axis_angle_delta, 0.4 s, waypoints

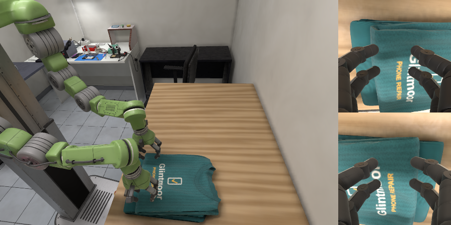R 612 -132 123, 10 1 -100, -97 -23 -10, 45, tips 18 -30 146, 18 30 147, -18 31 147, -18 -30 147. L 563 52 123, 10 2 -100, 97 23 10, 45, tips 18 30 147, 18 -30 147, -18 -30 147, -18 30 147. Base. Camera 846 -420 809, -26 72 -64, 96 28 -7

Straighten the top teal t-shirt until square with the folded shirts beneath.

right position: 1.3 0.3 -3.5; rotation: -0.13 0.98 0.14 4.7; gripper: 4.5; thumb: 0.0 0.0 0.0; index: 0.0 0.0 -0.1; middle: 0.0 0.0 0.0; ring: 0.0 0.0 0.0
left position: 1.2 0.3 -3.6; rotation: -0.19 0.97 0.15 4.7; thumb: 0.0 0.0 0.0; index: 0.0 0.0 0.0; middle: 0.0 0.0 0.0; ring: 0.0 0.0 0.0
